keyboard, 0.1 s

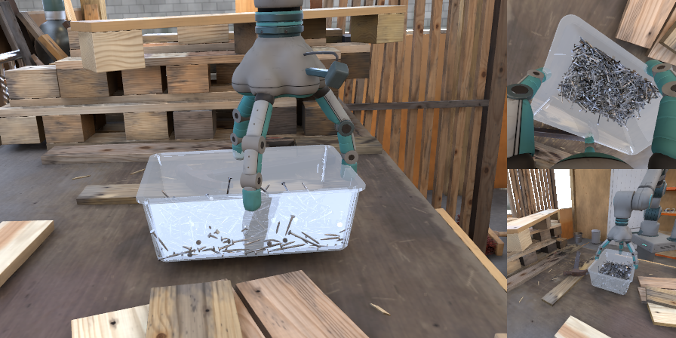R 32 227 659, 0 100 0, -100 0 -10, 184, tips 0 -91 182, 97 50 174, -98 50 174. Camera 328, -1 32 95, 100 3 0

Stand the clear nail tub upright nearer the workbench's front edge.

> d17 f1 s2 e1 x13
